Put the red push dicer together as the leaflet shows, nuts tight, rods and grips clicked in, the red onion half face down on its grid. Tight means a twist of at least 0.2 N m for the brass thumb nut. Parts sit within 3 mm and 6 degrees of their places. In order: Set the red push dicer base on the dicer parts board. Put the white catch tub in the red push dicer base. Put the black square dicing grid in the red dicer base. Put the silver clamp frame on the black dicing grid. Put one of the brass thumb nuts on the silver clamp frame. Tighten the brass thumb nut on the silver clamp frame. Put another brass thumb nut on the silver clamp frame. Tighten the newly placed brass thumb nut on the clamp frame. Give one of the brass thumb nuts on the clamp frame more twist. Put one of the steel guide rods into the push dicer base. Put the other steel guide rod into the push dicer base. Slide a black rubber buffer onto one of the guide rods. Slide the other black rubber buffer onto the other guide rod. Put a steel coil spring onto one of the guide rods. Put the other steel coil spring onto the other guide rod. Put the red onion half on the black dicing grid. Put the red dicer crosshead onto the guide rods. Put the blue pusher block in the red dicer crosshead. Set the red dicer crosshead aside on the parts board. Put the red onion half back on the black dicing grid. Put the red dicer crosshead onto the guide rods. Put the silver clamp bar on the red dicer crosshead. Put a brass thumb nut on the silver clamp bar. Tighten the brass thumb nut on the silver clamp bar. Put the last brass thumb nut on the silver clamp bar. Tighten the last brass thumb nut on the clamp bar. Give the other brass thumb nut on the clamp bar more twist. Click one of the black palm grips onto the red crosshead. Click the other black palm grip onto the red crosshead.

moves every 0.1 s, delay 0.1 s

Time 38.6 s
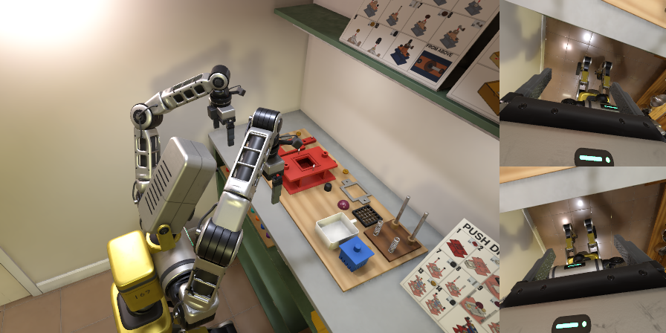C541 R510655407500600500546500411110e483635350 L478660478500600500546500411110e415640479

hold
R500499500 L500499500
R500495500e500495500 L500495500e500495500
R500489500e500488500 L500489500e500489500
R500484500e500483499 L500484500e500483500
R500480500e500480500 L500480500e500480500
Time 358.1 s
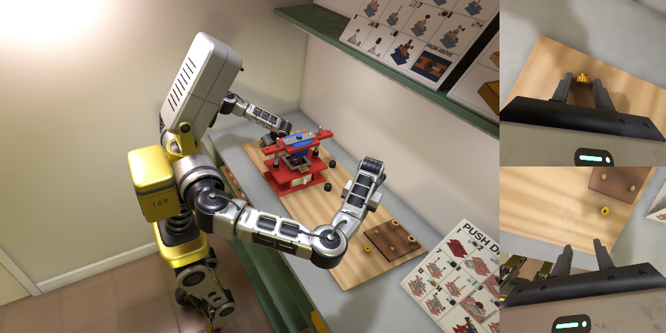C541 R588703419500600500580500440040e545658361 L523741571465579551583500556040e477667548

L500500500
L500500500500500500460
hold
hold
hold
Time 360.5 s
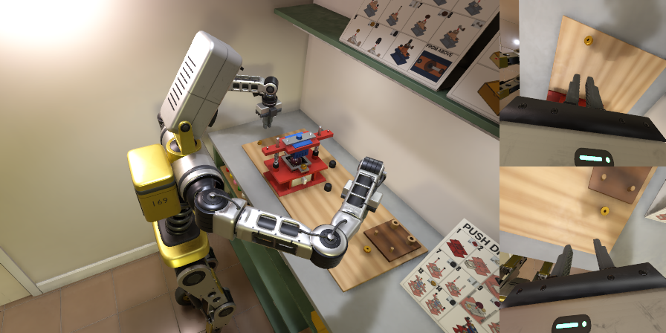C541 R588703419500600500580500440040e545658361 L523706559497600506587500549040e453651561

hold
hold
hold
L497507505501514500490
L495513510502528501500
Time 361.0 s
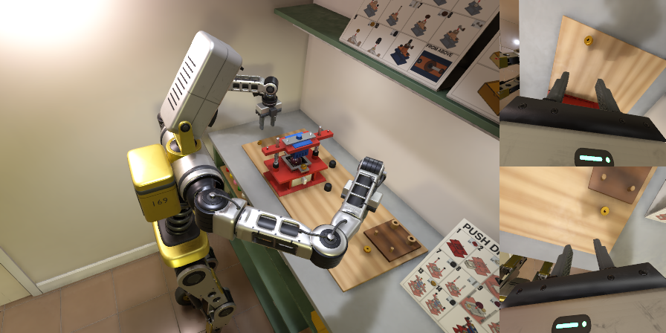C541 R588703419500600500580500440040e545658361 L523707559497600506591500542040e453651561

L494515511503534501500
L496514510503535500500
L496513509503536500500
L496511508503536500500e488502503
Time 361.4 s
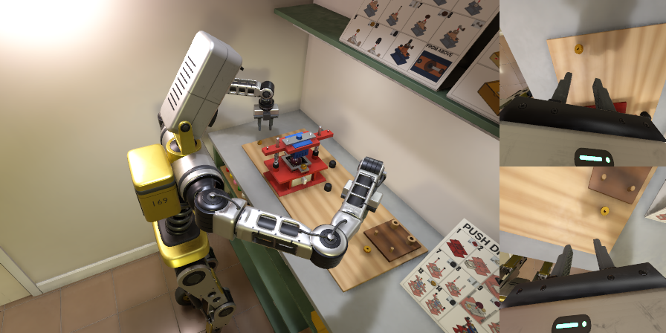C541 R588703419500600500580500440040e545658361 L521714564501599511600500492040e449654562

L497511508503535499500e488501503
L497511508503535499500e487502502
L497511507503535499500e486503502
L497511506502535498500e486503502
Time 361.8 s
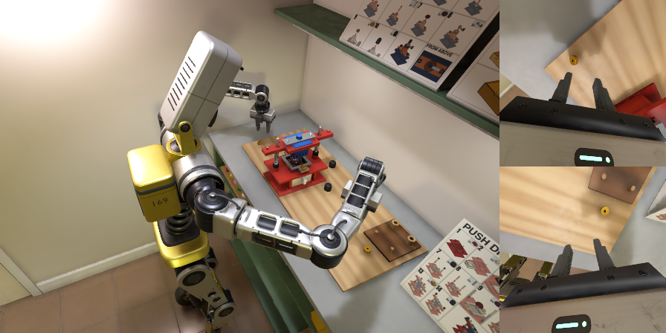C541 R588703419500600500580500440040e545657361 L520718567509599513582500442040e443655563

L497511506502535498500e485502502
L497511507502536498500
L498511507501536497500
L497512507501535497500
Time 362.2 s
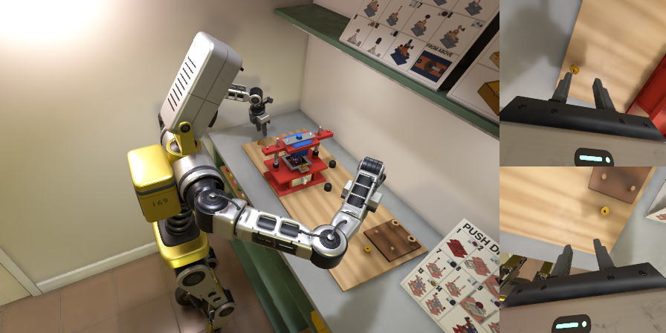C541 R588703419500600500580500440040e545658361 L519723570519598508541500409040e437656564

L496514506501535497500
L496515506501534497500
L496516506500526497500
L496516506500517498500
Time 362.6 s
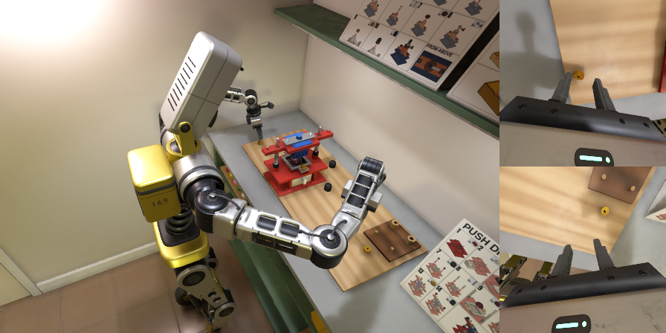C541 R588703419500600500580500440040e545658361 L517730573525597498495500400040e434659564

L497511504
L499504501500503500500
hold
hold
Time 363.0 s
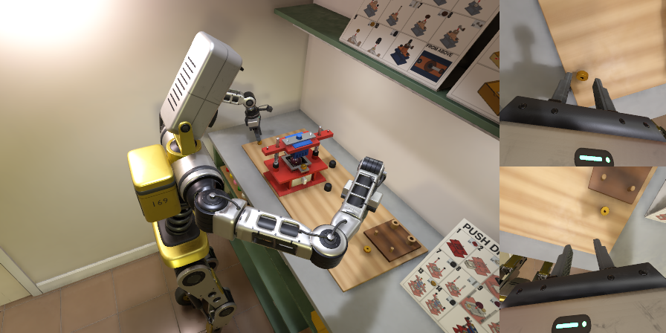C541 R588703419500600500580500440040e545658361 L516733574525597496487500401040e434660564

L501505499
L501510499
L500513500
L500513500
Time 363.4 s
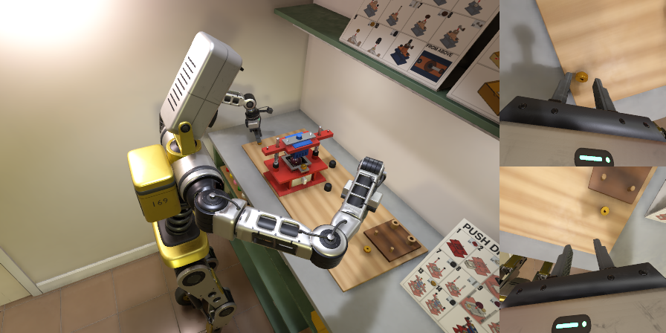C541 R588703419500600500580500440040e545658361 L516736573525597496488499401040e435661564

L500512500
L500510500500500499500
L499508500
L500505500
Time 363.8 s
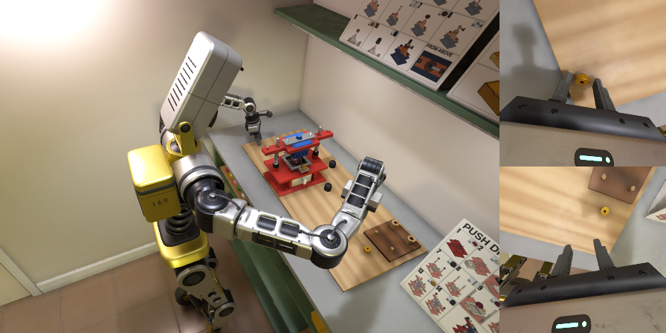C541 R588703419500600500580500440040e545658361 L516741573526597496488499401040e435662564

L500502500
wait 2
L500500500
L500500500500500500460
hold
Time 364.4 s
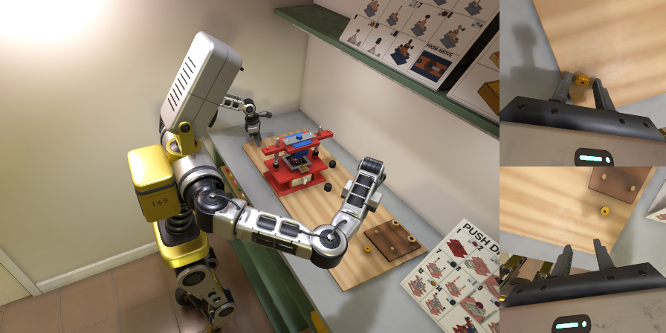C541 R588703419500600500580500440040e545658361 L516741573526597496488500401040e436663564

hold
hold
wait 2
L500492500e501494501
L501483499500499501500
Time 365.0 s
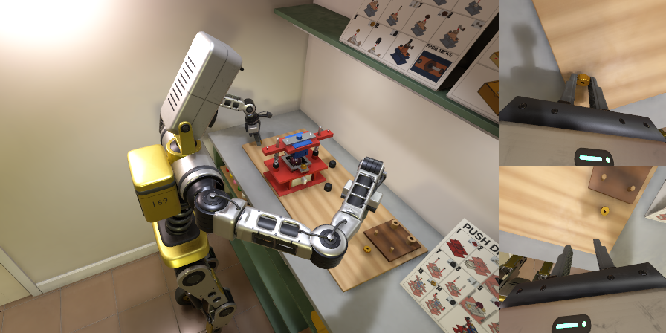C541 R588703419500600500580500440040e545658361 L516741573526597496488499401023e435662564

L501474497500494502500
L502469493500488505500
L504462487500481509500
L506458480499475511500
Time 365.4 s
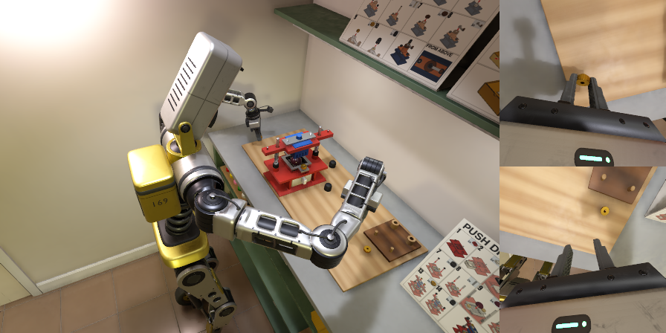C541 R588703419500600500580500440040e545658361 L517729571521598499501499400023e436657564

L507458476498470513500
L507459474496468514500
L507460473494467513500
L507462473493466512500e530483493
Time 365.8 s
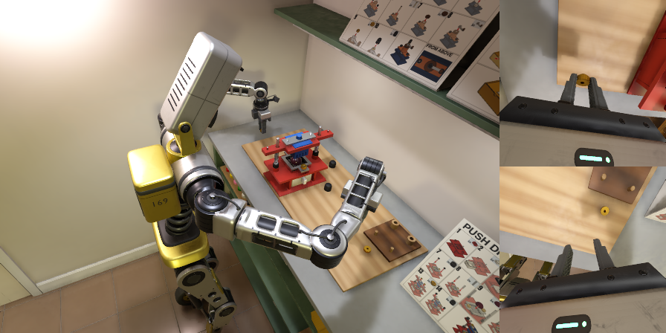C541 R588703419500600500580500440040e545658361 L520711561502600500544500410023e448652563

L507463473491467512500
L508463473489467510500
L509464471488467509500
L511465469488467508500
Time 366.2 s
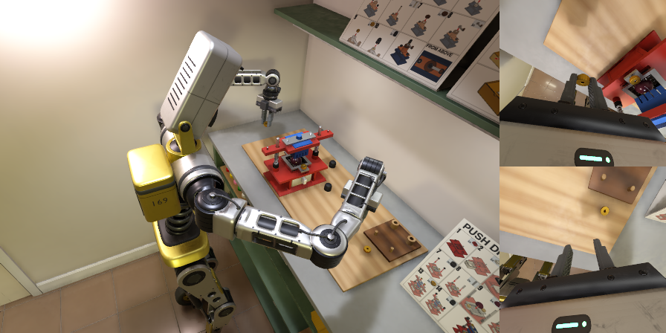C541 R588703419500600500580500440040e545658361 L523695549489598484582499443023e458646559

L513465465487467506500
L516467461487467504500e503492497
L519471456487468502500e501492498
L521477452487471501500e502494498
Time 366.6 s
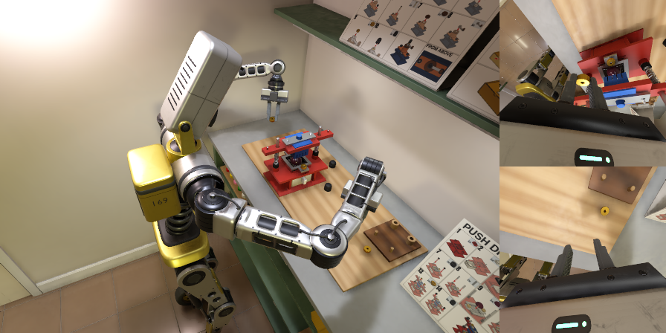C541 R588703419500600500580500440040e545657361 L529680533495592461599500488023e461643558

L521486451491480500500
L521495451495489499500
L518503457497495499500
L514509466
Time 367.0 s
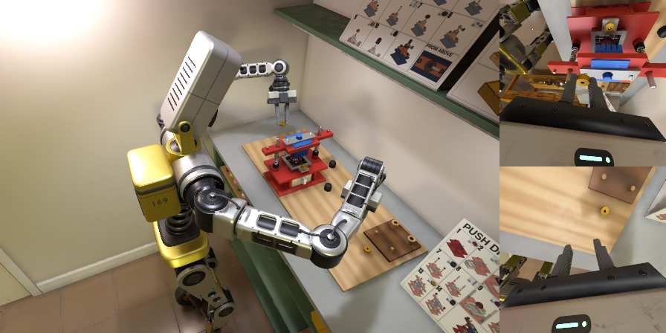C541 R588703419500600500580500440040e545658361 L538675512506587451599500514023e466642555

L508514480
L503516492
L501511499
L500504500
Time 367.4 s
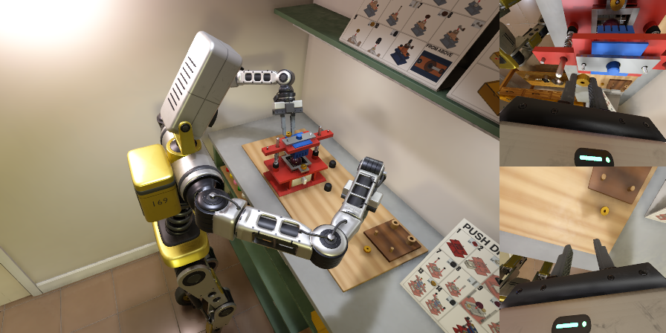C541 R588703419500600500580500440040e545658361 L541681505507587450599500514023e469644554

hold
hold
L498500501
L497500501501500500500
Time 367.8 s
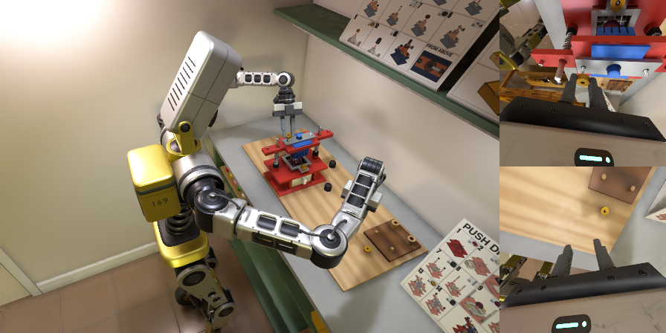C541 R588703419500600500580500440040e545658361 L541681505507587450599500514023e469644554

L498502500
L500504500
L500506500
L500506500
